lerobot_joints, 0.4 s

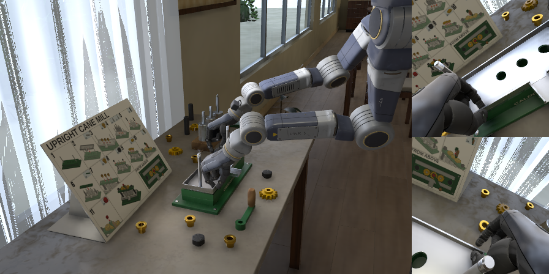R joints 27 43 -77 60 29 -39 45, 606 -77 66, 0 26 -96, 100 1 0, 1, tips 16 36 123, 16 61 125, 7 44 65, -10 42 58, -22 41 53. L joints -69 26 90 87 -6 -54 -25, 503 162 66, 0 -9 -100, -100 -1 0, 0, tips 15 -45 122, 16 -61 123, 7 -44 63, -10 -43 56, -22 -42 51. Torso joints 678. Base. Camera 125 1078 622, 38 -85 -37, -92 -40 -3
{"right_j1.pos": 27.2, "right_j2.pos": 43.1, "right_j3.pos": -76.7, "right_j4.pos": 60.3, "right_j5.pos": 29.2, "right_j6.pos": -38.7, "right_j7.pos": 45.5, "right_grip.pos": 1, "right_thumb_x.pos": 16.1, "right_thumb_y.pos": 36.3, "right_thumb_z.pos": 122.8, "right_index_x.pos": 15.9, "right_index_y.pos": 60.9, "right_index_z.pos": 124.6, "right_middle_x.pos": 6.6, "right_middle_y.pos": 44.0, "right_middle_z.pos": 65.3, "right_ring_x.pos": -9.9, "right_ring_y.pos": 41.6, "right_ring_z.pos": 58.4, "right_little_x.pos": -22.0, "right_little_y.pos": 40.7, "right_little_z.pos": 52.6, "left_j1.pos": -68.7, "left_j2.pos": 25.6, "left_j3.pos": 90.3, "left_j4.pos": 87.0, "left_j5.pos": -6.3, "left_j6.pos": -54.3, "left_j7.pos": -24.7, "left_grip.pos": 0, "left_thumb_x.pos": 15.4, "left_thumb_y.pos": -45.1, "left_thumb_z.pos": 122.0, "left_index_x.pos": 15.9, "left_index_y.pos": -60.9, "left_index_z.pos": 123.0, "left_middle_x.pos": 6.8, "left_middle_y.pos": -44.5, "left_middle_z.pos": 62.6, "left_ring_x.pos": -10.0, "left_ring_y.pos": -43.2, "left_ring_z.pos": 55.8, "left_little_x.pos": -21.7, "left_little_y.pos": -41.6, "left_little_z.pos": 51.1, "t1.pos": 678.3, "forward.pos": 0.0, "left.pos": 0.0, "turn_left.pos": 0.0}

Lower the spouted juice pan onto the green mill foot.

{"right_j1.pos": 29.3, "right_j2.pos": 45.1, "right_j3.pos": -77.7, "right_j4.pos": 65.7, "right_j5.pos": 30.1, "right_j6.pos": -43.7, "right_j7.pos": 46.8, "right_grip.pos": 11, "right_thumb_x.pos": 14.5, "right_thumb_y.pos": 27.8, "right_thumb_z.pos": 124.9, "right_index_x.pos": 15.4, "right_index_y.pos": 61.9, "right_index_z.pos": 125.0, "right_middle_x.pos": 6.6, "right_middle_y.pos": 42.2, "right_middle_z.pos": 71.8, "right_ring_x.pos": -9.9, "right_ring_y.pos": 40.9, "right_ring_z.pos": 63.2, "right_little_x.pos": -21.6, "right_little_y.pos": 39.6, "right_little_z.pos": 57.7, "left_j1.pos": -68.1, "left_j2.pos": 27.4, "left_j3.pos": 88.4, "left_j4.pos": 92.8, "left_j5.pos": -8.5, "left_j6.pos": -60.5, "left_j7.pos": -24.1, "left_grip.pos": 0, "left_thumb_x.pos": 16.4, "left_thumb_y.pos": -48.1, "left_thumb_z.pos": 121.0, "left_index_x.pos": 15.9, "left_index_y.pos": -58.9, "left_index_z.pos": 123.0, "left_middle_x.pos": 6.8, "left_middle_y.pos": -44.6, "left_middle_z.pos": 62.7, "left_ring_x.pos": -10.3, "left_ring_y.pos": -42.6, "left_ring_z.pos": 55.9, "left_little_x.pos": -21.3, "left_little_y.pos": -41.3, "left_little_z.pos": 51.5, "t1.pos": 678.3, "forward.pos": -0.1, "left.pos": 0.1, "turn_left.pos": 0.0}
